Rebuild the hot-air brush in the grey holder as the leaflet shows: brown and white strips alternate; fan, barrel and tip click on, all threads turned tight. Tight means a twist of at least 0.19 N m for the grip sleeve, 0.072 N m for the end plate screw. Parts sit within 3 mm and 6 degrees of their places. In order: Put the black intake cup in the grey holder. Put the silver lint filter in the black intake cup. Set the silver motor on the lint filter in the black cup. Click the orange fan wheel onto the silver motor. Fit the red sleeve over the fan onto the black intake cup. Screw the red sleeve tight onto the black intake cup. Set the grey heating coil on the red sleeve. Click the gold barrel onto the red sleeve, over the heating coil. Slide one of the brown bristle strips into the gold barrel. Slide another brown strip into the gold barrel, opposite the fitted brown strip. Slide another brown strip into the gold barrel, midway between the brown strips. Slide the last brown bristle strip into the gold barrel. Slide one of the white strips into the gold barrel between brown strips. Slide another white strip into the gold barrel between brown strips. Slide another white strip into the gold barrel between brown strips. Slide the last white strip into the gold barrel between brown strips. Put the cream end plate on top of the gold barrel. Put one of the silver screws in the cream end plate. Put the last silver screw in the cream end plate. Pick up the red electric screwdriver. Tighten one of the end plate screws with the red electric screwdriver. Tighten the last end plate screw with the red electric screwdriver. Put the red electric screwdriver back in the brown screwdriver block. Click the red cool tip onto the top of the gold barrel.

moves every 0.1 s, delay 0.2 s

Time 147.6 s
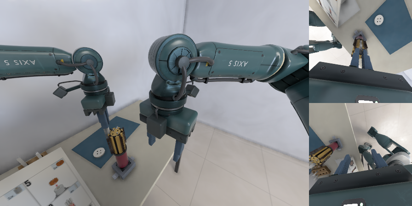C529 R504557296500600500581500441063e578510311 L453562324499600500484500599010e396504276 E491529

hold
hold
hold
hold
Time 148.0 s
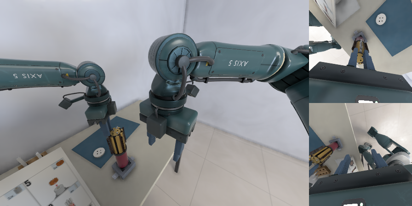C529 R504557296500600500581500441063e578510311 L453569324500600500484500599018e396506277 E491529

L500494500
L498489500500501500506
L486488501500504500500
L471492501500507500500
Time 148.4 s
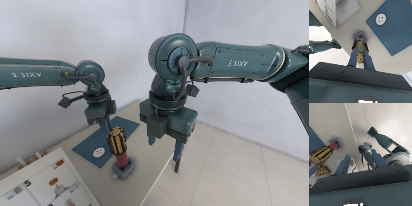C529 R504557296500600500581500441063e577510311 L453567324500600500484500599018e395506277 E491529

L458504502500510500500
L451516502500511500500
L448523502500511500500e473519479
L447524501500511500500e475518478
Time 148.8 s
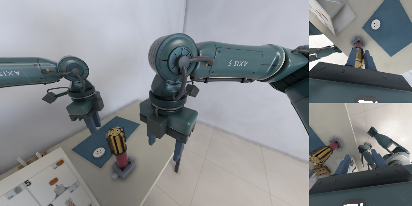C529 R504557296500600500581500441063e577510311 L440567325500600500495500600024e389508272 E491529

L448523502500512501500e478518479
L448523502500512501500e480519480
L448523502500511500500e483519481
L448522502501511500500e485517481
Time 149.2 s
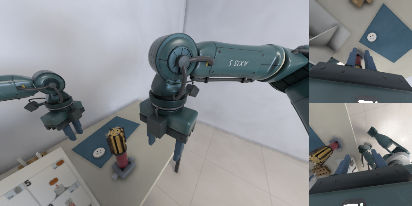C529 R504557296500600500581500441063e578510311 L418577325500600500512500599024e378516263 E491529

L448523502501512500500
L448523502500512500500
L447523503500511501500
L448522503500511501500
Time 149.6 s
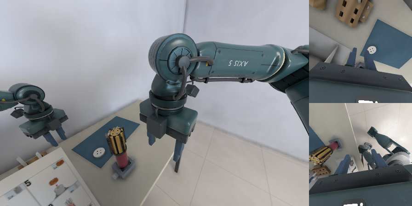C529 R504557296500600500581500441063e577510311 L395587325500600500529500596024e372524255 E491529

L448522502500512500500
L449522502500511500500
L455520502501510500500e499507501
L465516502501508501500
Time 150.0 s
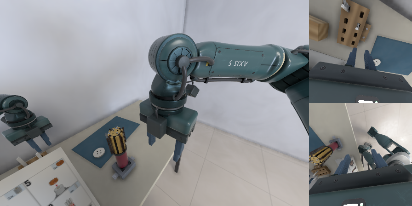C529 R504557296500600500581500441063e578510311 L373596325501600500544500590024e369530251 E491529

L480509501500505501500
hold
hold
hold
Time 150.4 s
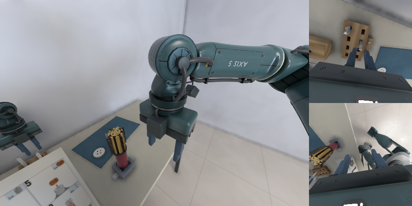C529 R504558296500600500581500441063e578510311 L361602326500600500552500585024e369533252 E491529

L500507501
L500514501
L500517500
L500515500
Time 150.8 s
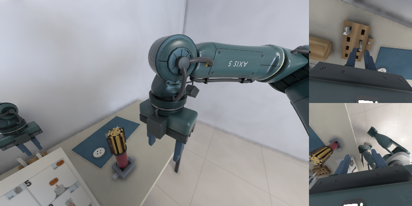C529 R504558296500600500581500441063e577510311 L361604326500600500552500585024e369533253 E491529

L500510500
hold
hold
L500500500500500500476
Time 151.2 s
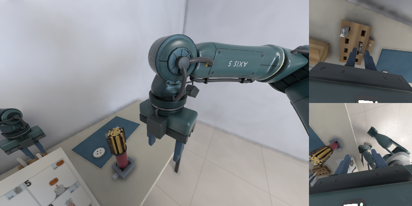C529 R504558296500600500581500441063e577510311 L361609326500600500552500585024e369535254 E491529

hold
hold
hold
hold
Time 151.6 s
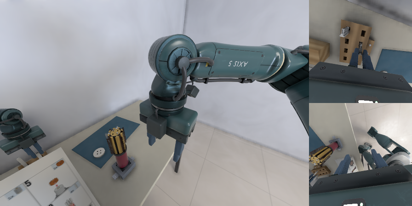C529 R504558296500600500581500441063e577510311 L361609326500600500552500585011e369535254 E491529

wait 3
L500492500
L500483500
L500475500
L501472501500497500500
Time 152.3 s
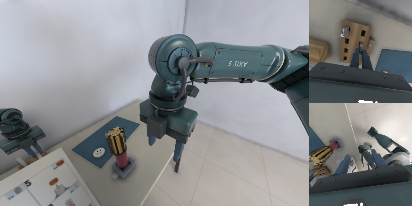C529 R504558296500600500581500441063e578510311 L361608326500600500552500585010e369535253 E491529

L511467506500486500500
L523464512500473500500e506484507
L535467518500462500500e510482516
L541473520500456500500e513482521
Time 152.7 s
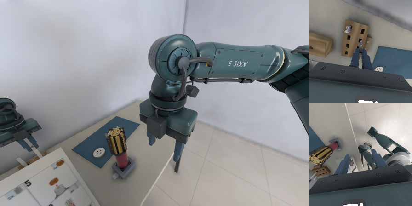C529 R504558296500600500581500441063e578510311 L362596327500600500545500589010e369532253 E491529

L544476522500454500500e516482524
L545476523500453500500
L545476523500453499500
L544476523500453499500
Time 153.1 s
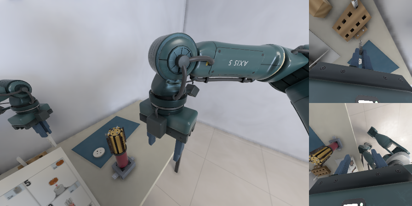C529 R504557296500600500581500441063e577510311 L378583335499600500487500599010e374523260 E491529

L543476522500453500500
L545476521500453500500
L545476515500453500500e527480518
L543476506500453500500
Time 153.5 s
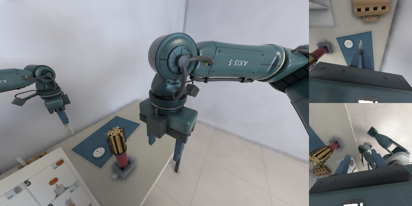C529 R504557296500600500581500441063e577510311 L395574344500600500434500575010e384517272 E491529

L543476495500453500500
L543477485500454500500
L543476478500453500500
L542476475500453500500e512472490
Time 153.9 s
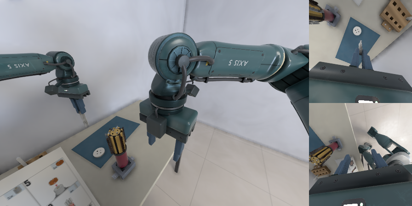C529 R504557296500600500581500441063e577510311 L416563349500600500400500508010e393509277 E491529

L542476474500453500500e515471489
L542477474500453500500e518472490
L542477475499453500500e521473490
L542477475499453500500
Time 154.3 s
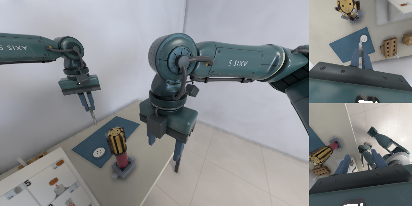C529 R504557296500600500581500441063e577510311 L432554341500600501413500451010e398498273 E491529

L541479475500453500500
L538486477500454500500
L526502484500460500500e513489496
L514517491500469499500e504499502
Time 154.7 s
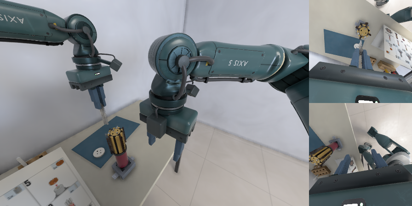C529 R504557296500600500581500441063e577510311 L452543329499600501470500404010e408486268 E491529

L505516497500483499500e499503503
hold
L501500500500499500500
L500500500
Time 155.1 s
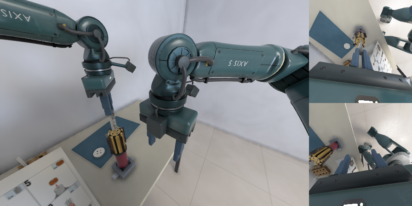C529 R504557296500600500581500441063e578510311 L460547324500600500515500401010e411484267 E491529

hold
L501500500
L506501502
L512502504500499500500
L515503505
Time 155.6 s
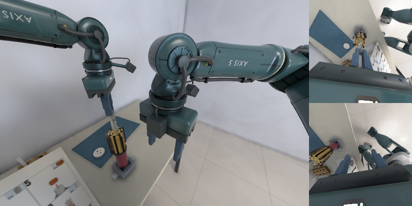C529 R504557296500600500581500441063e577510311 L460547324500600500516500401010e411484268 E491529

L513503504
L508504502
L503506501
L500507500
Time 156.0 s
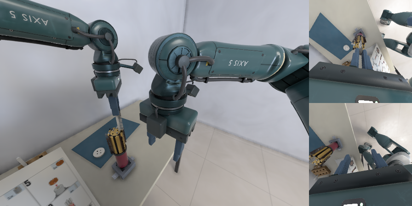C529 R504557296500600500581500441063e577510311 L465548326500600500517500401010e416484270 E491529

L499506500
L499504500
hold
hold
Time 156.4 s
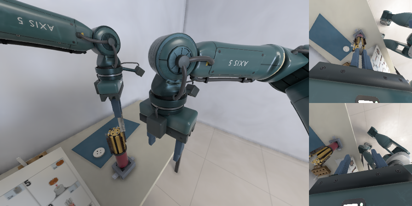C529 R504557296500600500581500441063e577510311 L466550326500600500517500401010e416484271 E491529

hold
L500512500
L500524500
L500531499
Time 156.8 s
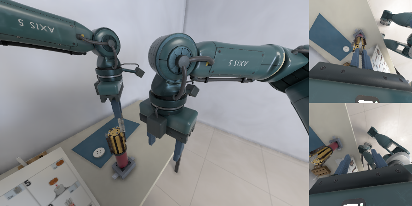C529 R504557296500600500581500441063e577510311 L466551326500600500517500401010e416484271 E491529

L500530499
L500528499
L500525500500500500510
L500516500500500500508
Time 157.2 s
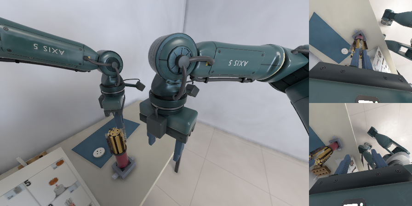C529 R504557296500600500581500441063e577510311 L466563326500600500517500401010e415487274 E491529

L500506500
hold
hold
hold
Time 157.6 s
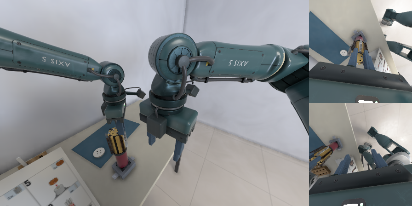C529 R504557296500600500581500441063e577510311 L466569326500600500517500401018e415489277 E491529

L500494500
L498488500500502500506
L487484500500513500500
L473485500500525500500
L459494499500535500500
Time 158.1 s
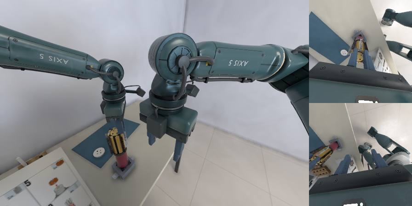C529 R504557296500600500581500441063e577510311 L465567326500600500516500401018e415489276 E491529

L452504498499541500500
L448510498499543500500e459521485
L448510498500543500500e462521483
L448510498500543500500e464522481
